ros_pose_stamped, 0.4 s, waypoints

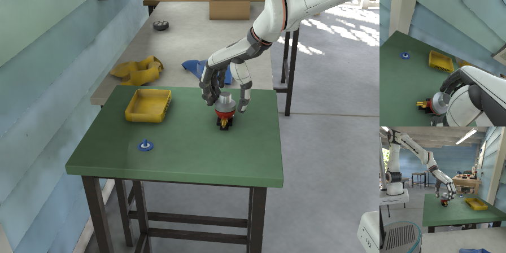R 411 -466 921, 0 2 -100, 76 -65 -2, 72, tips 21 20 177, 30 113 178, 6 113 178, -18 114 173, -39 117 155. Camera 602 472 1458, -8 -84 -54, -99 12 -4
pose: {position: {x: 0.4113, y: -0.4662, z: 0.9206}, orientation: {x: -0.909, y: -0.416, z: -0.002, w: 0.010}}
gripper: {position: 0.0721}
thumb: {thumb_x: 0.0210, thumb_y: 0.0198, thumb_z: 0.1765}
index: {index_x: 0.0300, index_y: 0.1131, index_z: 0.1780}
middle: {middle_x: 0.0059, middle_y: 0.1134, middle_z: 0.1776}
ring: {ring_x: -0.0178, ring_y: 0.1136, ring_z: 0.1730}
little: {little_x: -0.0394, little_y: 0.1169, little_z: 0.1547}

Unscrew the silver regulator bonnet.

pose: {position: {x: 0.4132, y: -0.4660, z: 0.9215}, orientation: {x: -0.978, y: -0.210, z: 0.000, w: 0.006}}
gripper: {position: 0.0724}
thumb: {thumb_x: 0.0210, thumb_y: 0.0192, thumb_z: 0.1765}
index: {index_x: 0.0299, index_y: 0.1133, index_z: 0.1780}
ring: {ring_x: -0.0178, ring_y: 0.1138, ring_z: 0.1731}
little: {little_x: -0.0393, little_y: 0.1169, little_z: 0.1546}
